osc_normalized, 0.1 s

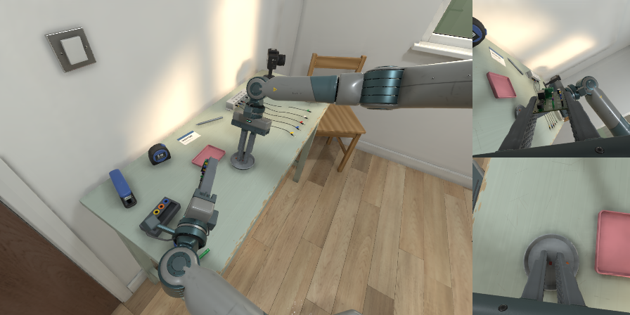R 732 -294 819, -2 34 -94, 100 4 0, 15. L 716 -83 959, 42 -91 0, -31 -14 94, 44. Camera 453 230 1390, 37 -62 -69, -85 -53 3

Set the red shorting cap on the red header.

[0.003, -0.005, 0.015, -0.020, 0.054, -0.154, 0.76, 0.000, 0.000, 0.000, 0.000, 0.000, 0.000, 0.46]
